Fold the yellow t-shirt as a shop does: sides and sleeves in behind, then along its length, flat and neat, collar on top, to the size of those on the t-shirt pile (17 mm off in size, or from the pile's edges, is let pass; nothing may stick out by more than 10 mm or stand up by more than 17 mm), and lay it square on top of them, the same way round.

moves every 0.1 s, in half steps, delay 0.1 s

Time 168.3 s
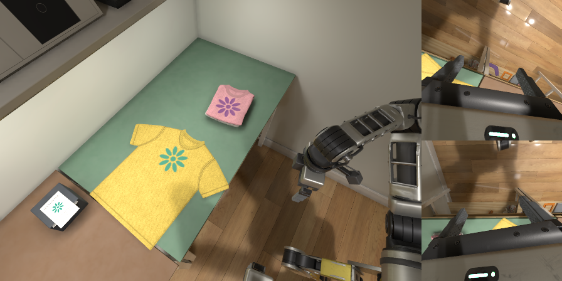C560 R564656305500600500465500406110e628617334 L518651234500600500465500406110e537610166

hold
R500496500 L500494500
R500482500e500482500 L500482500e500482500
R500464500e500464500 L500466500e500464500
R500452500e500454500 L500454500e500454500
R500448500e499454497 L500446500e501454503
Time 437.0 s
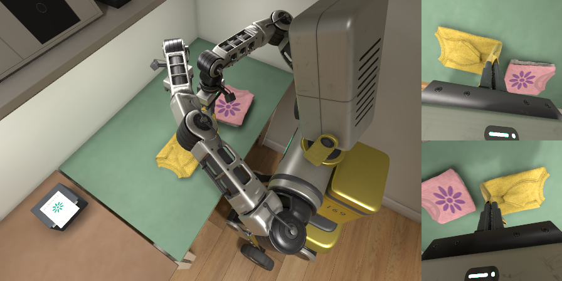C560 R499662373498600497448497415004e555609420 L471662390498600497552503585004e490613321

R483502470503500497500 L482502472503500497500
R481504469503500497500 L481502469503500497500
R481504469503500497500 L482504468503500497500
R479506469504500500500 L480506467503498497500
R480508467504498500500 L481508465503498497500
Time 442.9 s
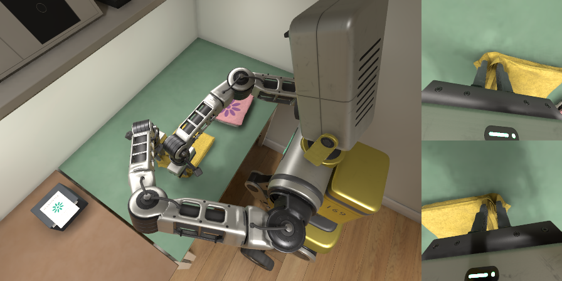C560 R474701333503600506450507413026e523630378 L446701348503600505550494586026e464628278

R498498495495500502500 L495498496497500503500
R495500491 L495500491
R492500488497500501500 L492498488497500501500
R491498485497500503500 L491498485497500501500
R491498485 L491498487497500501500
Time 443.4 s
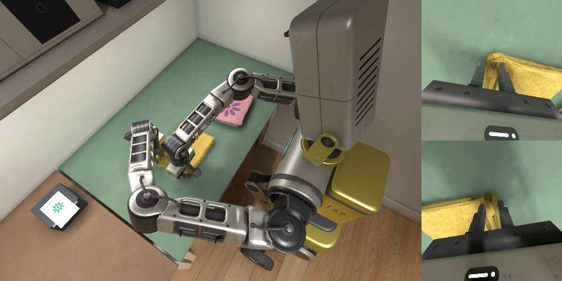C560 R473701330501600502450503413027e523630378 L445701346501600502550497587026e464627278

R491500485497500501500 L493498486497500501500
R493498486497500501503 L493496486497500503504
R496486494 L496488494
R499476502499500502504 L499476502500500500503
R502470505 L503470503
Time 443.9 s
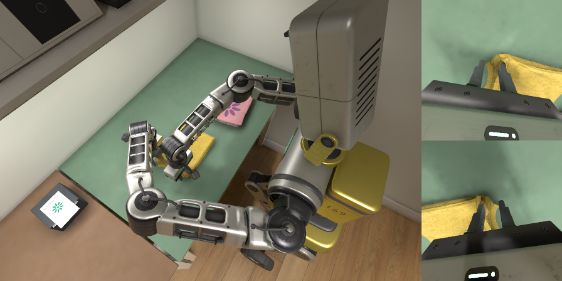C560 R471699327500600500450500413033e523630376 L443699343500600500550500587033e464626277

R503470503500500500503 L503470503500500500504
R503470503 L503472503
R502472505500500500504 L502470505500500500503
R502470505 L502470505
R503472503 L503474503
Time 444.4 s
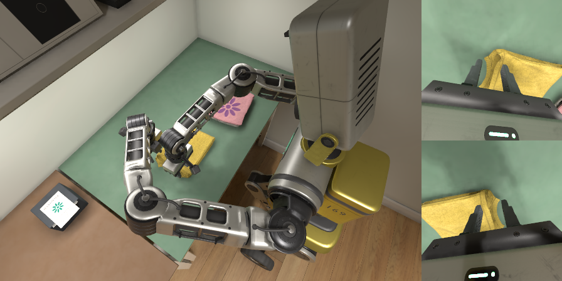C560 R472690329499600500450500413041e523625378 L444690345500600501550500587040e465621277

R501484503 L501484503
hold
R500500500 L500500500
hold
L500500500
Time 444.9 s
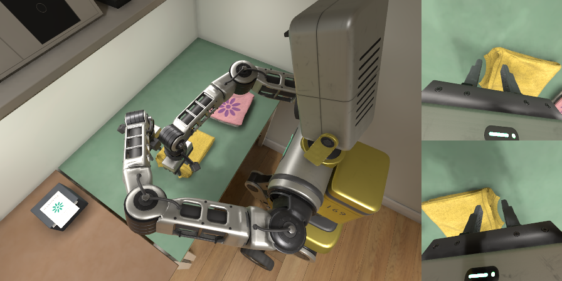C560 R472688329500600500450500413041e524624379 L444688345500600501550500587040e465620277

R501500503 L500500504 B500500502
R500500504500502500500 L501500507 B500500505
R501500507 L503500508500502500500 B500500509
R500500509500502500500 L504500511 B500500513
R501500512500502500500 L504500515500504500500 B500500516
R504500515501504498500 L504500520500504500500 B500500518
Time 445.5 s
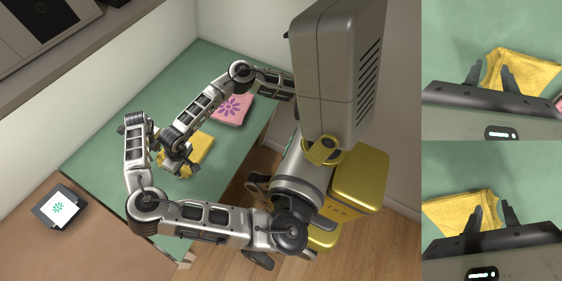C560 R471688327500600500452500412041e522623378 L444688343500600501548500588040e466621275

R504500520501506498500 L506500525500506500500 B500500520
R504500524500508500500 L509500528500506500500 B500500522
R504500526500508500500 L507500532500506500500 B500500522
R505500528500506500500 L508500535500508500500 B500500521
R505500528500508500500 L509500537500508500500 B500500520
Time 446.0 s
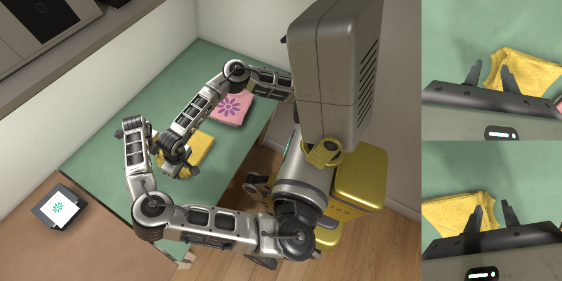C560 R471688325500600500453500411041e517623380 L443688340500600500546500589040e470621274

R505500528500508500500 L509500537500508500500 B500500519
R505500527500506500500 L508500535500508500500 B500500516
R504500526500506500500 L507500532500506500500 B500500513
R503500523500506500500 L507500527500506500500 B500500510
R502500519500506500500 L505500522 B500500506
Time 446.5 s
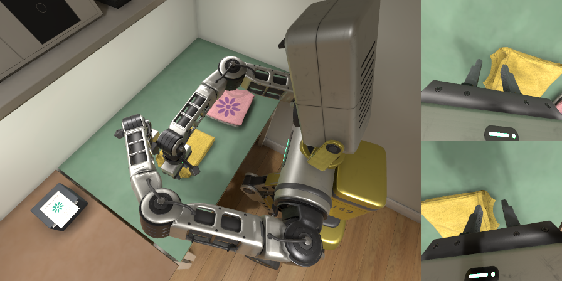C560 R471688326500600500453500412041e515622383 L443688341500600500547500588040e473623276

R504500515500504500500 L504500520500504500500
R503500512500504500500 L503500517500504500500
R502500510 L504500511
L502500505500502500500
hold
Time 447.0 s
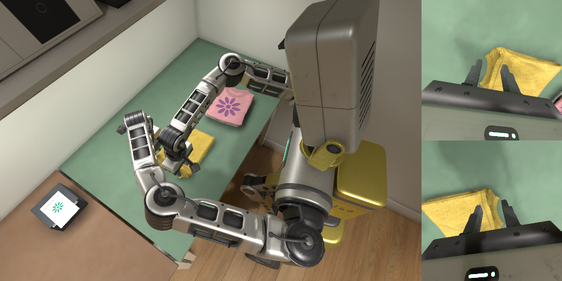C560 R472688329500600500451500413041e515622385 L444688344500600500549500587040e474623279

hold
R500502500500500500503 L500502500500500500504
R503508499503496497500 L499508502503502497500
R503516497509494495506 L497516501509504495505
R504524495513492495500 L495522502512506492500
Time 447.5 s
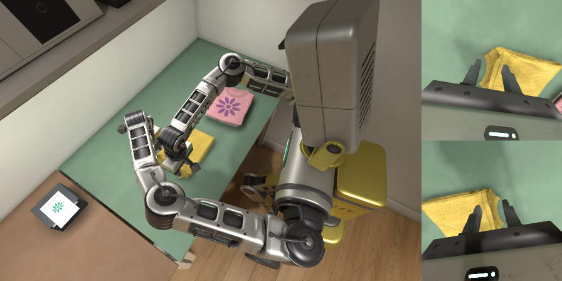C560 R472689329501600502452502412049e515622383 L444689345501600502551498586049e474625279

R503528497514490493505 L497526503512508492505
R503528497514488493500 L498530504512508492500
R503526497514488493504 L498528505515508491504
R504524495513490495500 L497524503512506492500
R503520497511492496500 L495520502510506493500
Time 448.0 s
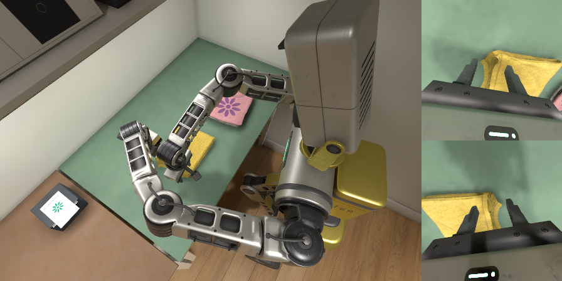C560 R473696328506599515461516409059e512626374 L443696346510599514556483581058e472631276

R503512499
L500504500
R500500500500500500500
hold
hold
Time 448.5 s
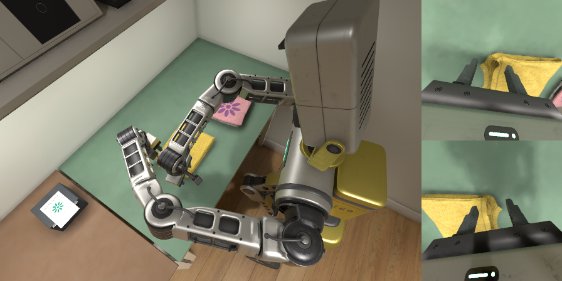C560 R473698327507598519464520409059e512627372 L443698346512598516557480580058e472633275

R500504500 L499504502
R499510502 L501510503
R501516503 L501516503
R501520503 L501520503
R499520502 L501520503
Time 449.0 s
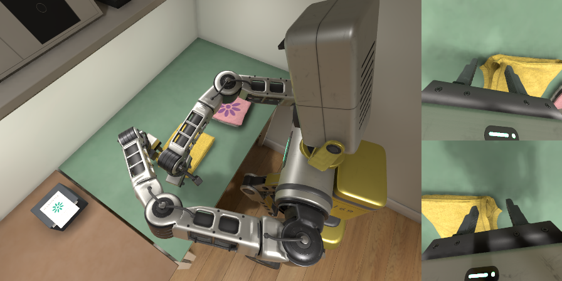C560 R474701328507598519464520409059e512628373 L443701346512598516557480580058e472634276

R499518502 L501520503
R499516502 L501516503
R499514502500502500495 L501512503502500501495
R501508503503502499500 L501508503503500499500
R503502503505500498494 L503504503503500497495
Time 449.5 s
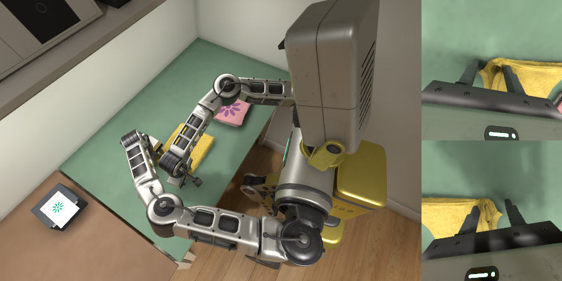C560 R473705328507598519464520409053e512631372 L443705347512598517557479579053e473636277

R504504506505500498500 L505504504504500495500
R503502508505500498495 L506502507504500495494
R503504508506500496500 L507504508506500496500
R503502508508500497495 L506502507506500496495
R503504508508500497500 L505504509507500494500
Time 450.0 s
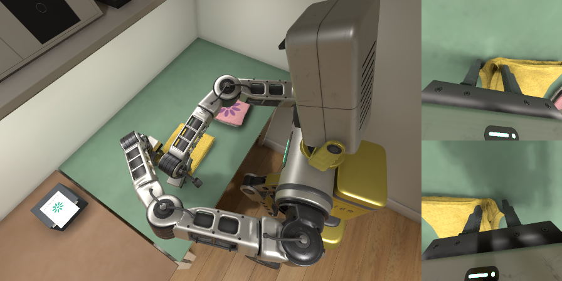C560 R474705329509597524464526410038e512631370 L444705348515597521556474579039e473638276

R503502508509500495494 L503502508507500494492
R502504510511500496500 L505504509510500493500
R503502508511500496492 L504502506511500494495
R504504511513500495500 L504502506512500492500
R503502508514500493496 L504502506510500492494
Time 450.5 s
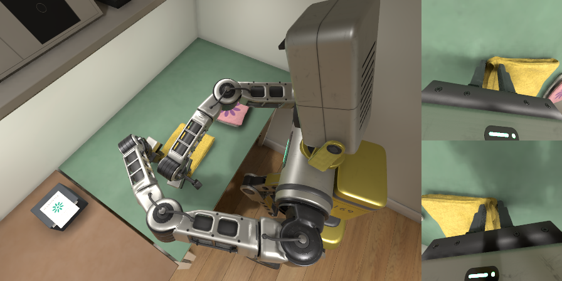C560 R475705331513594532465534413025e512631366 L445705349520594529554465576027e472640274

R503502508511500494500 L506502507510500493500
R503502508508500497494 L504500506506500496495
R503502508 L504500506503502497500
R503498508502500501494 L504498506501502498494
R501498507 L502498505
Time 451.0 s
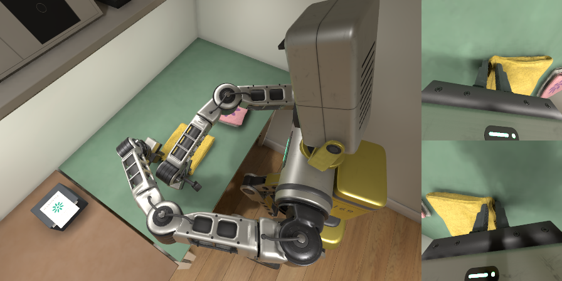C560 R475705333515591538466541415011e512632364 L446705351524591533554459574012e472641274

R502498505 L502498505
hold
hold
hold
R500500500501500498495 L502502501500500500494
R500500500501500498495 L502502501500500500494
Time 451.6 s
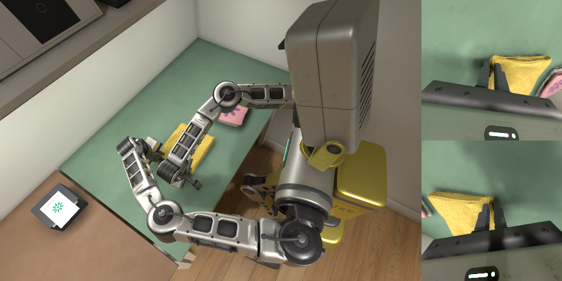C560 R476704333515591538466541415007e512631365 L446704351524591533553459574011e472641274

L500502500500498500494
L498504499
L498504499500500500500
hold
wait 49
R499492502 L498494499
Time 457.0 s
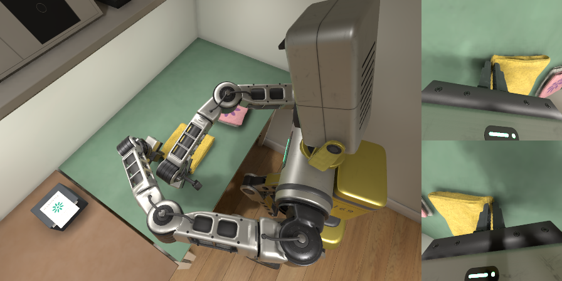C560 R476704333515591538466541415007e512631364 L446704352524591533553459574006e472641274

R499482502 L498484499
R501472503 L500474500
R502468501500500500490 L502468501500500500490
R503464503 L503464503
R504466506500500500500 L502466505
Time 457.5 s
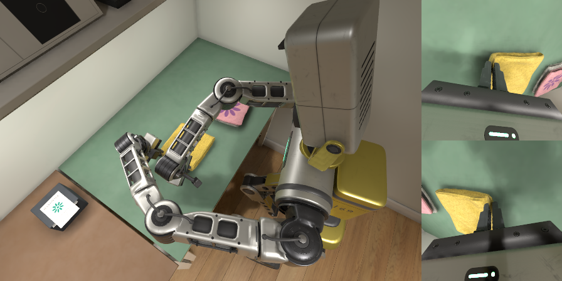C560 R476697334515591538466541415005e512627366 L447697352524591533553459574006e472638273

R504470506 L504470506
R503476503 L504476506
R501486503 L503486503
hold
hold
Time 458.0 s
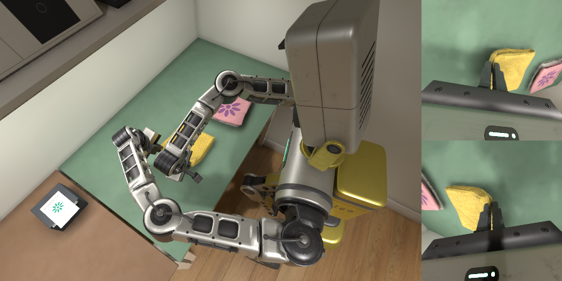C560 R476692335515591538466541415005e512624368 L447692353524591533553459574006e472635274

hold
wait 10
R502490505494502495500 L503490503501498503500
R505480509489504491500 L505480509502498505500
R508474512489504495500 L508472512
R509472515493502501500 L509472515499500502500
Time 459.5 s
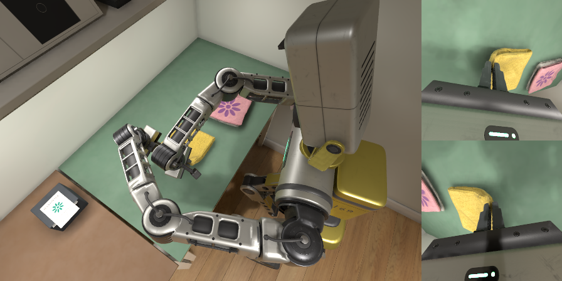C560 R477689336519593532466537414005e513622372 L448688354521592534554460574006e472633273

R509470515494502504500 L509470515499498502500
R510470518494502504500 L510470518497498501500
R511470518491502505500 L511470518
R513470519490502507500 L512468521497500501500
R514468522490504507500 L512468521497498501500
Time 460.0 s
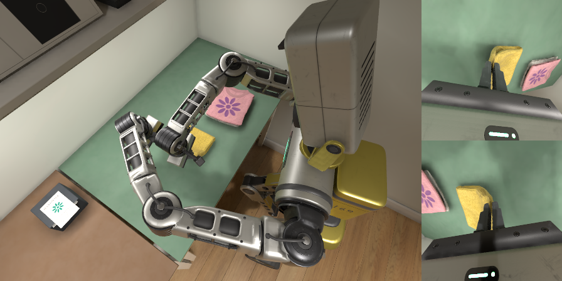C560 R480681341515596525463529412005e516616383 L451680359520592532553462576006e473628277

R514468522491504505500 L514468522497498501500
R515470525491504505500e525474547 L515470525497498501500
R516470527490504507500 L516470527497500503500
R517470530490504508500 L516468527497498503500
R518470528488504508500 L518470528497498501500
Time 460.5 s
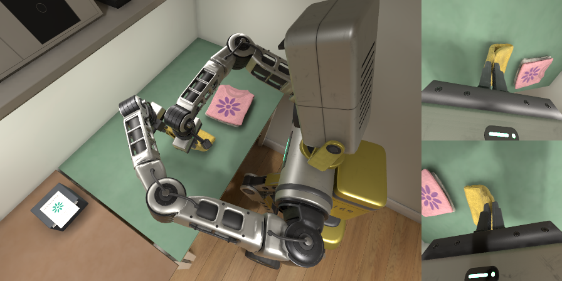C560 R484673347510598517459519411005e521611394 L455672365518594530553465577006e475624282

R517472530489504506500 L517474530497498501500
R519474531488504508500 L519474531497498503500
R521478531488504508500 L521476531495498502500
R521478531488504508500 L521478531495498502500
R518480532488504508500 L520480533
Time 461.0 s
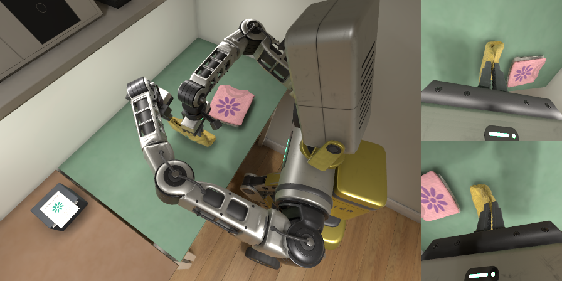C560 R490665356502600504454505411005e533609411 L461665374516595526552469580006e480619294

R518480532488504508500 L518480532497498503500
R521482531486504507500 L519482531497498503500
R521484531486504507500 L520484529497498503500
R520484529489504506500 L520484529497498501500
R519484526489502506500 L520484529497498501500
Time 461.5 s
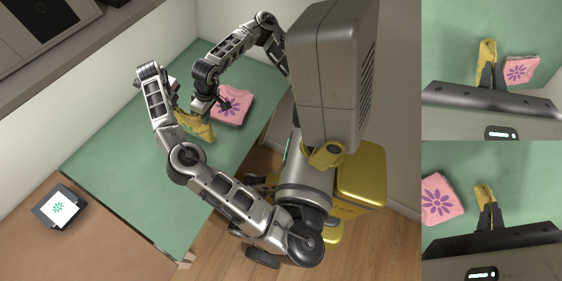C560 R495661364496600493451492413005e543610421 L465661382514596524551472581006e485617302

R520486524489502506500 L519486526497498501500
R520488524489502506500 L518488524497498501500
R516490523491502505500 L517488521497498501500
R515490520491502505500 L514490517497498501500
R510494511e525500512 L508494510
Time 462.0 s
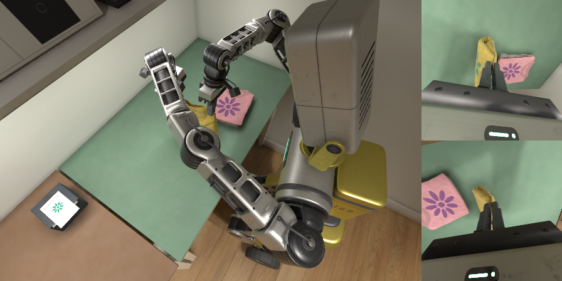C560 R500657371490598483450480415005e557614430 L471657388513597521550475583006e494616313

hold
hold
hold
hold
hold
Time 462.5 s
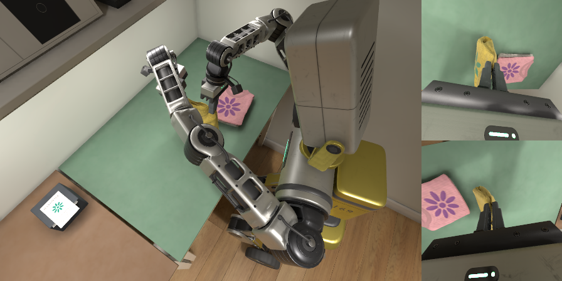C560 R501657371490598482450480416005e558613431 L471657389513597521549475583006e495616313

hold
hold
hold
hold
hold
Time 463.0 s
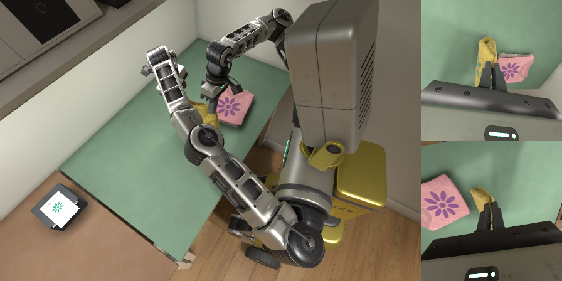C560 R500657371490598482450480416005e558613431 L471657389513597521549475583006e495616313

hold
hold
hold
hold
hold
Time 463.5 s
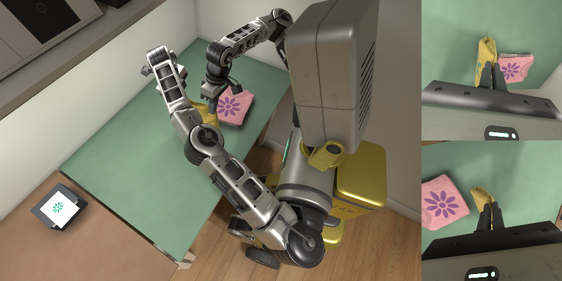C560 R500657371490598482450480416005e558613431 L471657389513597521549475583006e495616313

hold
hold
hold
hold
hold
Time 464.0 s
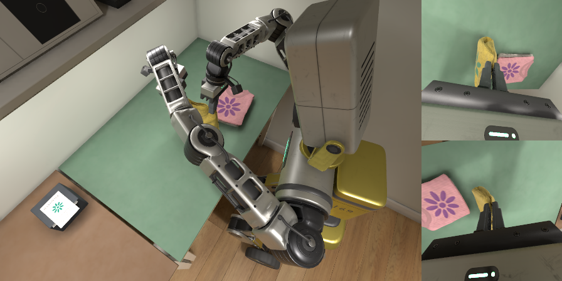C560 R500657371490598482450480416005e558613431 L471657389513597521549475583006e495616313

hold
hold
hold
hold
hold
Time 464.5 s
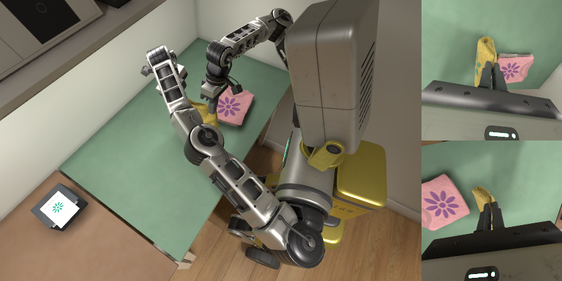C560 R500657371490598482450480416005e558613431 L471657389513597521549475583006e495616313

hold
R499500497 L498500499 B500500499
B500500498
L499500497 B500500497
R498500499 L499500497500498500500 B500500496
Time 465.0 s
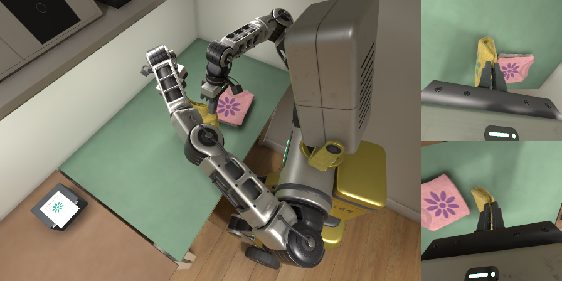C560 R501657371489598483450480416005e558613431 L471657389513597521550475583006e495616313

R497500497 L495500496 B500500495
R495500496500498500500 L494500493 B500500494
R495498496 L494500493500498500500 B500500492
R496498494499498502500 L493500490 B500500491
R494500493499496502500 L493498490500496500500 B500500491
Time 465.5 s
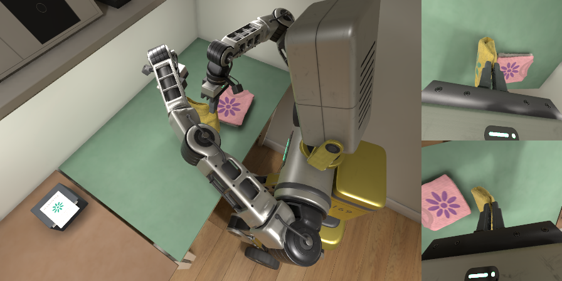C560 R501657372489598483449479417005e560613430 L472657390513597521551475583006e493615313

R493500490 L491498487500496500500 B500500490
R492500490498496499500 L489500486500496500500 B500500488
R492500490498496499500 L487500485500496500500 B500500487
R490500489500496500500 L488500483500496500500 B500500487
R489500486500496500500 L487500481500494500500 B500500486
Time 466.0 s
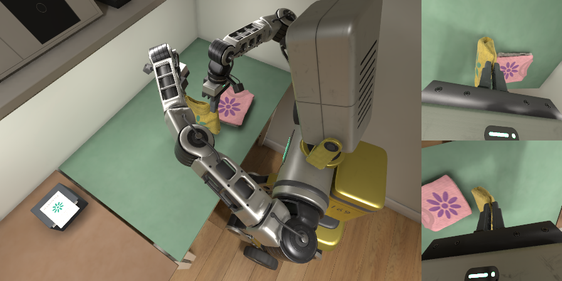C560 R502657373489598482448479417005e562613430 L472657391513597521551475582006e489614312

R488500483500494500500 L485500480500494500500 B500500485
R489500486500494500500 L485500480500494500500 B500500484
R487500485500494500500 L483500479500494500500 B500500483
R485500484500494500500 L482500476500494500500 B500500482
R486500483499494502500 L482500476498494499500 B500500482
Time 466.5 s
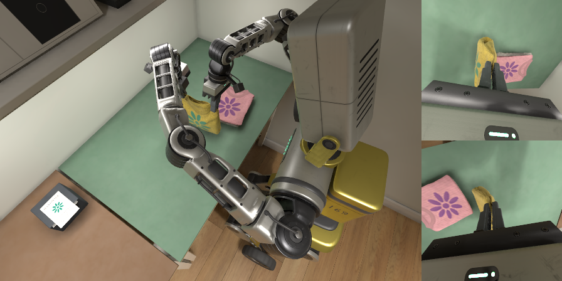C560 R502657373489598483448479417005e564612428 L473657392513597521552475582006e483614311

R486498483499494502500 L481498474498494499500 B500500481
R485500480500492500500 L481500474500494500500 B500500480
R483500479500492500500 L478500472500492500500e482488468 B500500479
R483500479500492500500 L478500472500492500500 B500500479
R483500479500492500500 L477498469500492500500 B500500479
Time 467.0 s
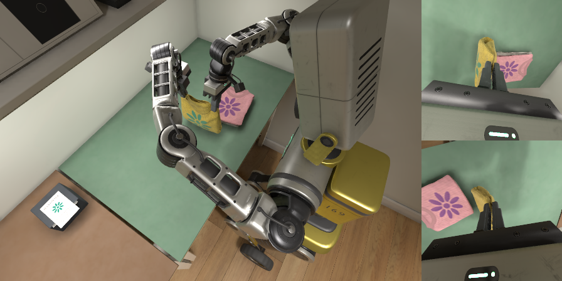C560 R503657374489598483447479418005e566612426 L474657393513597521552476582006e479612311

R481500478500492500500 L477500468500492500500 B500500478
R480500477500492500500 L475500469500492500500 B500500477
R482500476499492502500e476492485 L475500469500492500500 B500500477
R480500476499492502500 L475500469500490500500 B500500476
R479498475500492500500 L474500466500490500500 B500500476
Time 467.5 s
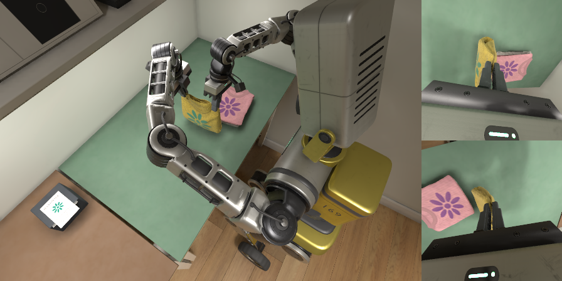C560 R503657374488598483447479418005e569611424 L474657393514597521553475581006e474611310

R479500475500492500500 L474500466500490500500 B500500476
R479500475500490500500 L472500465500490500500 B500500476
R479500475500490500500 L472500465500490500500 B500500475
R479500475498490499500 L472500465500492500500 B500500475
R479500475499490502500 L473498463497492501500 B500500475
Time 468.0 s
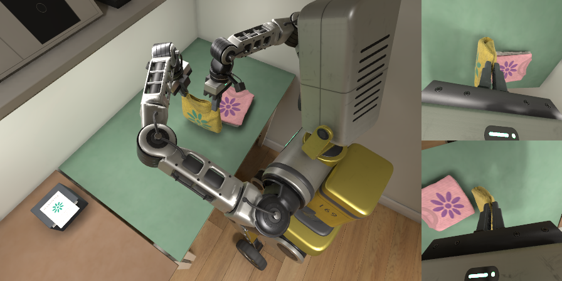C560 R503657375489598483447480418005e572611419 L474657394514597521553475581006e467610310

R479500475499490502500 L473498463497490501500 B500500474
R479498475500490500500 L473500463500490500500 B500500474
R479500473500490500500 L472502465500490500500 B500500475
R478500472500490500500 L471500463500490500500 B500500475
R477500474500490500500 L471498463500490500500 B500500475
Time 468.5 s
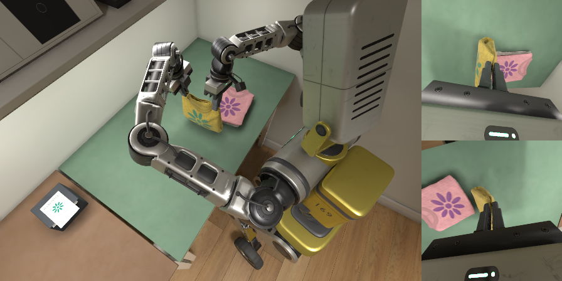C560 R503657375489598483447479418005e575611415 L475657394513597520553476581006e463610311

R477500474500492500500 L471500463500490500500 B500500475
R477500474499492502500 L471500463500490500500 B500500475
R479500473499490502500 L472500465500490500500 B500500475
R479498475500490500500 L472500465498490499500 B500500476
R479500475500490500500 L473500463498490499500 B500500476
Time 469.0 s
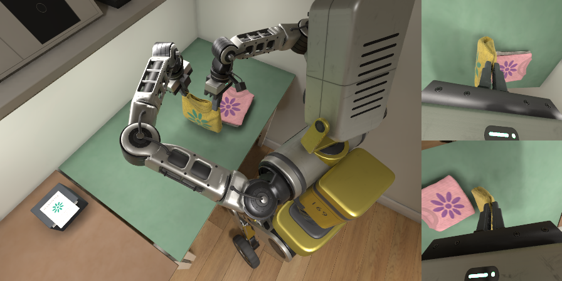C560 R504657375488598483446479418005e577611410 L475657394513597520553476581006e458610311

R477500474500490500500 L473500463500490500500 B500500476
R479500475500490500500e474494479 L472500465500490500500 B500500477
R479500475500492500500 L471500467500492500500 B500500478
R480500476499492502500 L474500466500492500500 B500500478
R480498476499492502500 L476500467500490500500 B500500478
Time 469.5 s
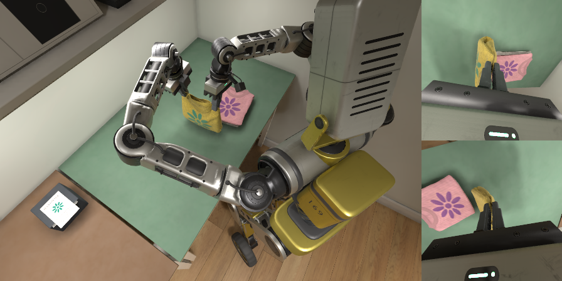C560 R503657375489598483446480418005e578611406 L474657393514597520553475581006e456611311

R480498476500492500500 L477500469500490500500 B500500479
R480500477500492500500 L475500469500492500500 B500500480
R481500478500492500500 L475498469500492500500 B500500480
R483500479500492500500 L477498469499492502500 B500500481
R483500479500492500500 L478500472499492502500e494498469 B500500481
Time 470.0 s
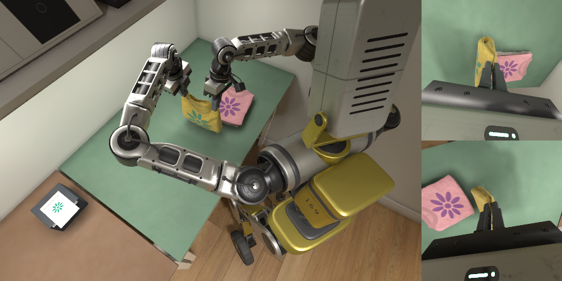C560 R503657374488598483447479418005e579611401 L474656393513597521553476581006e452613312

R483500479500492500500 L479502473500492500500 B500500482
R485500480498492499500 L479500473500492500500 B500500483
R484500482500492500500 L479500473498494499500 B500500484
R484500482500494500500 L480500476498494499500 B500500485
R486500483499494502500 L482500476500494500500 B500500486
